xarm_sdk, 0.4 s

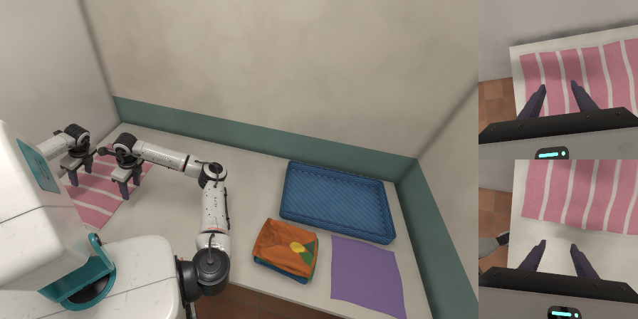R 519 -28 111, 11 15 -98, 83 -56 0, 64. L 646 163 111, 19 29 -94, 83 -56 0, 65. Base. Camera -179 -193 887, 67 -28 -69, -32 -94 7
right.set_servo_cartesian([519.4, -27.7, 111.5, 179.7, -10.9, 56.0])
right.set_gripper_position(425)
left.set_servo_cartesian([646.3, 162.8, 110.6, -179.9, -20.1, 55.9])
left.set_gripper_position(433)
base.move(0.0, 0.0, 0.0)

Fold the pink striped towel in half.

right.set_servo_cartesian([519.4, -27.5, 111.5, 179.8, -10.9, 56.0])
left.set_servo_cartesian([646.2, 162.8, 110.5, -179.8, -20.1, 55.9])
base.move(83.0, 0.0, -0.1)
